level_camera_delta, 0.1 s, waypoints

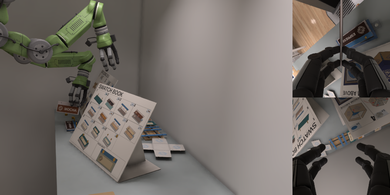R -154 149 1309, 30 94 15, 7 -18 98, 69, tips 18 -42 147, 18 43 147, -18 43 147, -18 -43 147. L -343 373 1388, -13 90 -41, 27 43 86, 0, tips 18 7 147, 18 -7 146, -18 -6 146, -18 8 146. Base. Camera 496, 1 22 97, 100 -6 0

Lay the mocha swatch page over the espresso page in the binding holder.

R500501500500501500501t500500500i500500500m500500500r500500500 L500500500487487503500t500492496i500509496m500509495r500490495 B499500500
